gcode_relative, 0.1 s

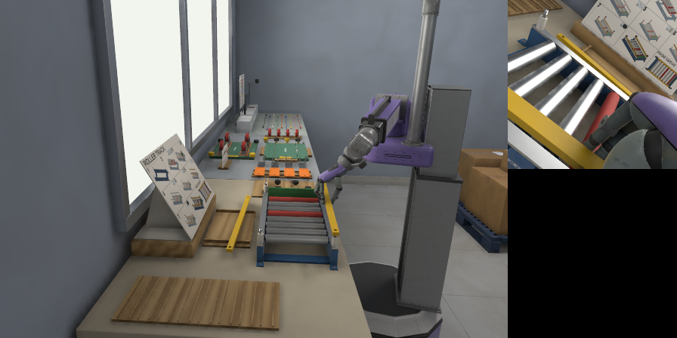R 250 575 126, -3 7 -100, 95 30 -1, 15, tips 15 34 121, 21 64 123, 4 63 122, -12 62 119, -28 63 108. Base. Camera 119 1876 633, 29 -91 -29, -95 -31 1

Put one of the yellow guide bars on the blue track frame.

G91 G1 X-0.1 Y1.0 Z-0.2 A0.4 B-0.5 C0.0 S0.3
